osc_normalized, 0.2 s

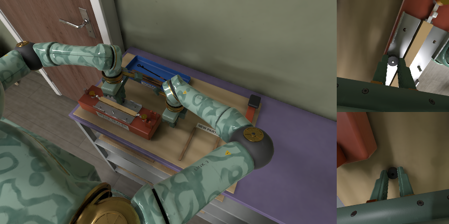R 471 -174 27, -1 0 -100, 100 -1 -1, 20. L 439 42 94, 0 -1 -100, -99 -13 0, 20. Base. Camera 101 -322 739, 48 23 -85, 44 -90 1

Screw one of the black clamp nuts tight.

[0.000, 0.000, 0.000, 0.000, 0.000, 0.000, 0.99, 0.000, -0.001, 0.000, 0.011, 0.002, -0.004, 1.00, 0.000, 0.000, 0.000]
